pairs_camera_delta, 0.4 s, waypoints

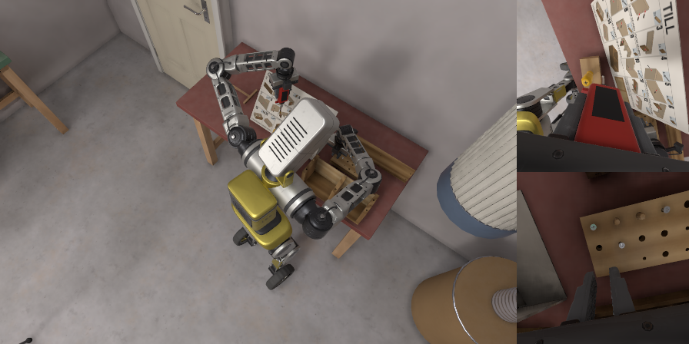R 388 -87 1705, 1 43 90, 77 57 -28, 18. L 103 -338 1469, -1 43 90, 94 -32 16, 42. Base. Camera 1580, -2 -43 -90

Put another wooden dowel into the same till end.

R: position x=+0 y=+12 z=+26 | L: position x=+0 y=+0 z=-1 grip=-10
